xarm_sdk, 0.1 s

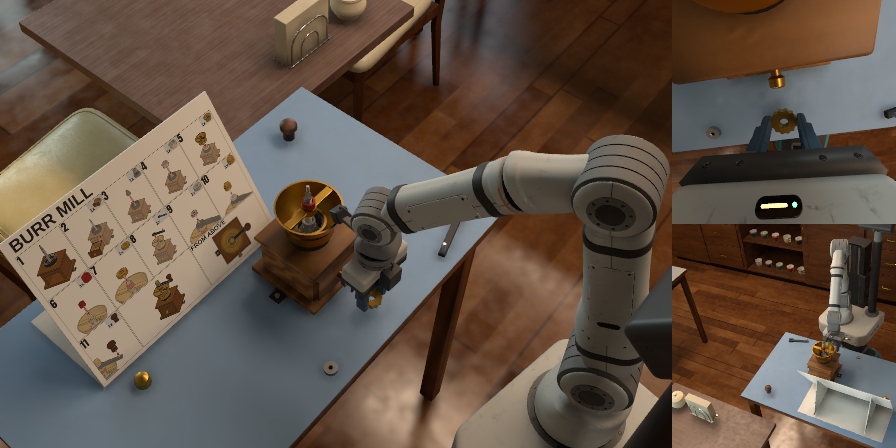R 408 160 45, 1 0 -100, 11 -99 0, 36. Camera -115 705 1245, 45 -40 -80, -65 -76 1
arm.set_servo_cartesian([407.6, 160.4, 45.1, -179.9, -0.4, 6.3])
arm.set_gripper_position(276)

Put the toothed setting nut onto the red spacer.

arm.set_servo_cartesian([413.1, 163.7, 98.9, -179.9, -0.3, 15.3])
arm.set_gripper_position(185)
